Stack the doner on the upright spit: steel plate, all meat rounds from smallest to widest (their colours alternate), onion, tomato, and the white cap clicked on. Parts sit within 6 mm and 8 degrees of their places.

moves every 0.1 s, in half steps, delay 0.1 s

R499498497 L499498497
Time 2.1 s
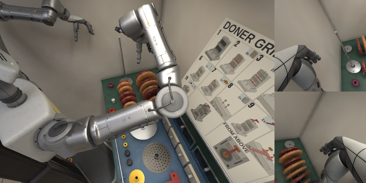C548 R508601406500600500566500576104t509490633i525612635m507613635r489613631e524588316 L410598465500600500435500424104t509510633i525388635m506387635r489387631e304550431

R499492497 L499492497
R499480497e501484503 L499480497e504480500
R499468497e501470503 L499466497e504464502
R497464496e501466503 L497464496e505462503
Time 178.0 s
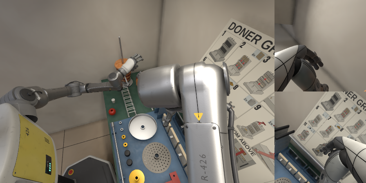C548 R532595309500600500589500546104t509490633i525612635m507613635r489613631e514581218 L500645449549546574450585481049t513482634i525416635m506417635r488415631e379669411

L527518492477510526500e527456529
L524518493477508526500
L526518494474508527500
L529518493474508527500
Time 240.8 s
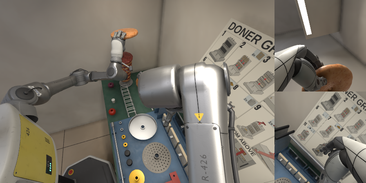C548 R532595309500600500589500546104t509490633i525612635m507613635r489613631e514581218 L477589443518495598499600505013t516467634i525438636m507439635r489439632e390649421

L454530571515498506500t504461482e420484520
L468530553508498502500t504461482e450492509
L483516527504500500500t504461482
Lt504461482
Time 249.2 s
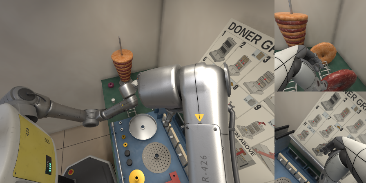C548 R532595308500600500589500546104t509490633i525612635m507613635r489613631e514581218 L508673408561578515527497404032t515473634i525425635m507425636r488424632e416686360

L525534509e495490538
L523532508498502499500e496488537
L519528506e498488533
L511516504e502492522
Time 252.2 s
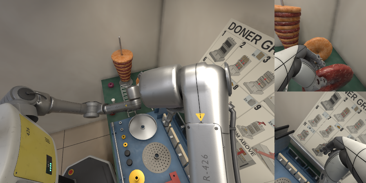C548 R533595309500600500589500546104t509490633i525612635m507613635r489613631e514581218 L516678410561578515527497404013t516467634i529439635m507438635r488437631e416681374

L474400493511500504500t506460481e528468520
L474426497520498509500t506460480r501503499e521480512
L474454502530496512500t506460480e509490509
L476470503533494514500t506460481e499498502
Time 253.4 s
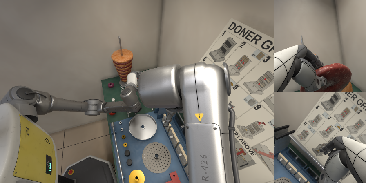C548 R533595309500600500589500546104t509490633i525612635m507613635r489613631e514581218 L500648412537567564527558423013t516466634i526437636m507438635r489438630e418679376

L476456507535494515500t506461481i495526487e488504505
L475450509536496513500t506461481e487502516
L475444509536496513500t506461481e486492533
L474438511536494513500t506461482e485482549
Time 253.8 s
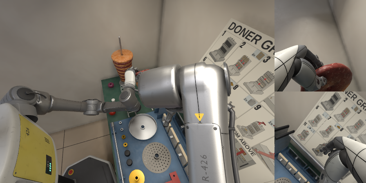C548 R533595309500600500589500546104t509490633i525612635m507613635r489613631e514581218 L495639415528552581522578442013t516466634i525437636m507437635r489438631e415680377

L474430511536494513500t506462482e486474554
L474424513536494513500t506462482
L474416513537496516500t506462482
L473410515537496516500t506462482
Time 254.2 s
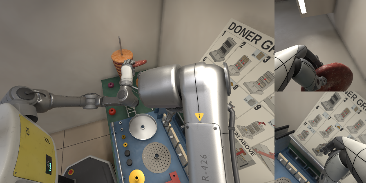C548 R532595309500600500589500546104t509490633i525612635m507613635r489613631e514581218 L489624418520532593515593465013t516466634i525437636m507437635r489438631e412675388

L472406521536494513500t506462482m499512494e478454568
L470406529538494514500t505462482e471448573
L465412542538496514500t505462482e454448575
L462424557536496513500t505462482e437448577
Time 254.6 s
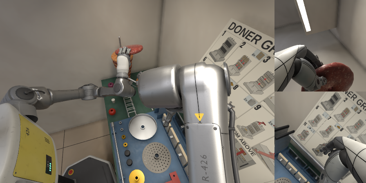C548 R533595309500600500589500546104t509490633i525612635m507613635r489613631e514581218 L484603423514508599504600491013t516466633i525436636m506437635r489437631e408666402

L456444576532496513500t505462482e421450573
L454466591528496511500t505462482e410456564
L457490598521498507500t505462482e411464549
L460510597513498505500t505462482e422472534
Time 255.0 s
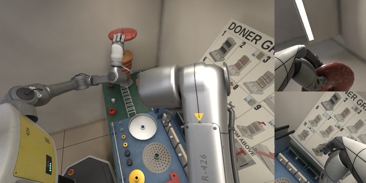C548 R532595309500600500589500546104t509490633i525612635m507613635r489613631e514581218 L475591439511487599495599514013t516466633i525436636m506437635r489437631e391656417

L469522581508498502500t505462483e440480522
L478522561t505462483
L487510532t505462483
L494500506t505462482
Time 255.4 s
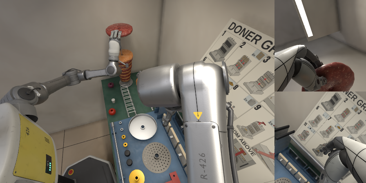C548 R532594309500600500589500546104t509490633i525612635m507613635r489613631e514581218 L469595458510481598492598519013t516466633i525436636m506437635r489437631e377651423

Lt505462482
L498496495504500500500t505462482
Lt505463483
Lt505463483
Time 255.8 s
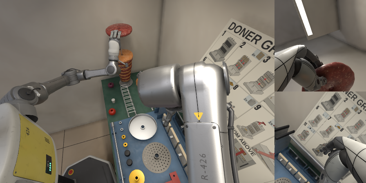C548 R532595309500600500589500546104t509490633i525612635m507613635r489613631e514581218 L468596459510481598492598520013t516466633i525436636m506437635r489437631e376651423

Lt505463483
L498494495t505463483
L498496495500500500500t505463483
L496504495496500498500t504463483
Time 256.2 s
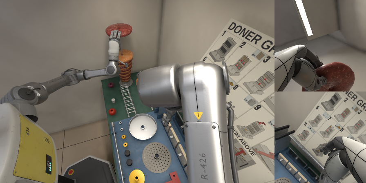C548 R532595309500600500589500546104t509490633i525612635m507613635r489613631e514581218 L468596459510481598492598520013t516466633i525436636m506437635r489437631e376651423

L491510495493500496500t504463483
L491512495491500495500t504463483
L493514496491500495500t504463483i496527486
L496520495t504463483m500513494
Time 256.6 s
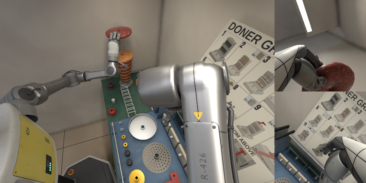C548 R532595309500600500589500546104t509490633i525612635m507613635r489613631e514581218 L467599459510488599495599512013t516466633i525436636m506437635r489437631e377654422

L497524496t504463483
L497526496t504463483
L497538496t504463483
L497558496t504463483e495520488
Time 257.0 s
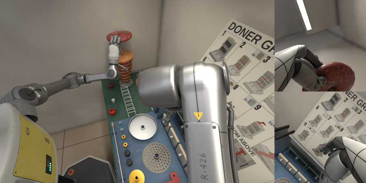C548 R532595309500600500589500546104t509490633i525612635m507613635r489613631e514581218 L467606459510489599496599511013t516466633i524436636m508437636r489437631e376657420

L499574497t504463483e494524485
L499580497t504463483e495526484
L498574499t504463483e498524483
L499558497t504463483e502520485
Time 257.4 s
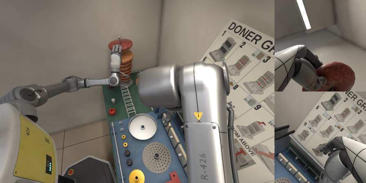C548 R532595309500600500589500546104t509490633i525612635m507613635r489613631e514581218 L467623459510489599496599511013t516466633i524436636m508437636r489437631e374662417

L497536496500500500500t502480494i498514495m499506497r500502499e503512490
L497510496t500501500i500501500m500501500r500501500
L498494495i500499500m500499500r500499500
L499492490
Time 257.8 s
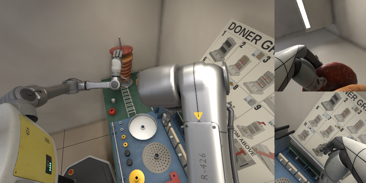C548 R532595309500600500589500546104t509490633i525612635m507613635r489613631e514581218 L467630459510490599496599511016t515468634i524435636m507436636r489437631e373665414

Lt500498499i500499499m500499499r500499500
Li500498500m500498500r500498500
L497496496t500499499i500495500m500495500r500494500
Lt500501499i500491500m500490500r500491500
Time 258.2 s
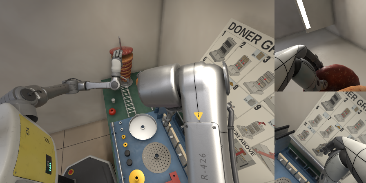C548 R532595309500600500589500546104t509490633i525612635m507613635r489613631e514581218 L467629458510490599496599511022t515473634i524434636m508435636r489435631e373665414

Lm499492500r500492500
L498498495i501496500
L497502480
L496508466t501495500
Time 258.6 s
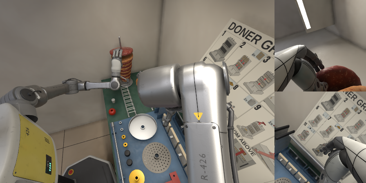C548 R532595309500600500589500546104t509490633i525612635m507613635r489613631e514581218 L467630457510489599496599511035t514478634i525426636m507427636r489427631e373666414

L495510459
L495510456t501494500r499499500
L494506444t501493500
L496502436496500498500t501495500i500498500m500498500r500498500
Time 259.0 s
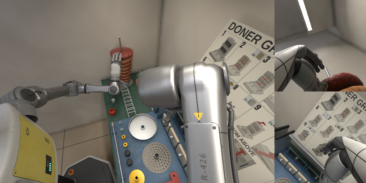C548 R532595309500600500589500546104t509490633i525612635m507613635r489613631e514581218 L466632448510489599496599511033t514476634i525427636m507426636r489426631e373669412

L507504449485500494500t500499500
L521510470473500492500t500502500
L528510486466500488500e555522466
L528512495464502487500
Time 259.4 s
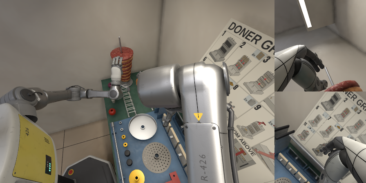C548 R532595309500600500589500546104t509490633i525612635m507613635r489613631e514581218 L469635439510503599500600496032t515473634i525425636m507425636r489424631e378675405

L528512499464502487500
L527512501464502487500
L528512504464502487500
L528512504463502489500
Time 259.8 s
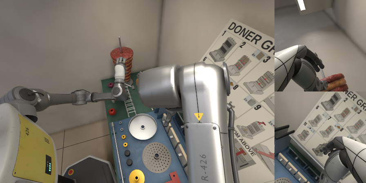C548 R532595309500600500589500546104t509490633i525612635m507613635r489613631e514581218 L475639440513529595510595469033t515474634i525425636m507425636r489424631e389679398

L528510504465502490500
L527510506466502488500
L526510507464500487500e551494478
L526510507464500487500
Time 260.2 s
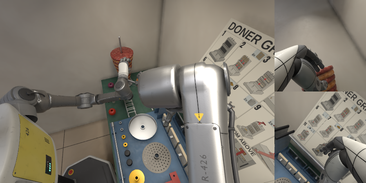C548 R532595309500600500589500546104t509490633i525612635m507613635r489613631e514581218 L482643441518553583517582445033t515474634i525425636m507425636r489424631e400680391

L526510510464502487500
L526512510464502487500
L524514511463502489500
L523516513463502489500
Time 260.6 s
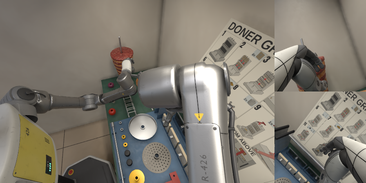C548 R532595309500600500589500546104t509490633i525612635m507613635r489613631e514581218 L489647442525572565523561424033t515474634i525425636m507424636r489424631e410678386

L524522515466502488500
L523526517466502488500
L521530521464500487500e529482493
L521536521464500487500e525482496
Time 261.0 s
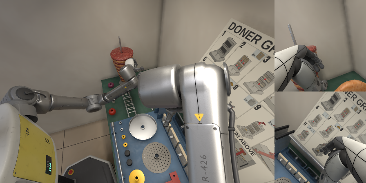C548 R532595309500600500589500546104t509490633i525612635m507613635r489613631e514581218 L495653445532584543526536410033t515474634i525425636m507424636r489424631e418675382

L519540524464502487500
L517542523466502488500
L513538521469502490500
L511532517477500492500
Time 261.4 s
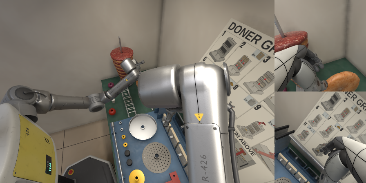C548 R532595309500600500589500546104t509490633i525612635m507613635r489613631e514581218 L500663449540589519527508404033t515474634i525425636m507424636r489424631e423672381

L503518511487500495500
L499504502
hold
hold
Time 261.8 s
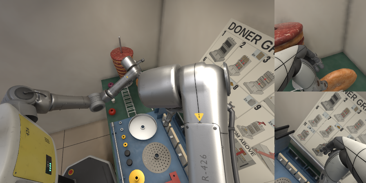C548 R532595309500600500589500546104t509490633i525612635m507613635r489613631e514581218 L501666450543590511527499404033t515474634i525425636m507424636r489424631e424671381

L505518507
L514538512503500499500
L517544511
L517540507
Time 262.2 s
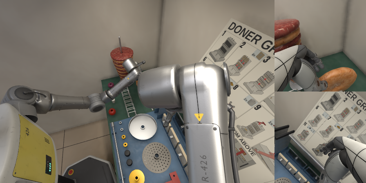C548 R532595309500600500589500546104t509490633i525612635m507613635r489613631e514581218 L503672452543590512527500404033t515474634i525425636m507424636r489424631e424671380

L516538504
L514534503
L509520500
hold
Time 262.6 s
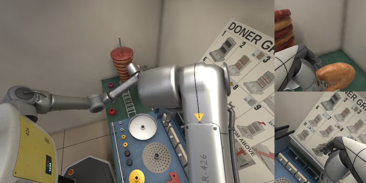C548 R532595309500600500589500546104t509490633i525612635m507613635r489613631e514581218 L507680453543590512527500404033t515474634i525425636m507424636r489424631e424672380

hold
Lt500498500i500503500m500503500r500501500
Lt501495500i500506500m500506500r500504500
hold
Lt501496500i500506499m500506499r500504500
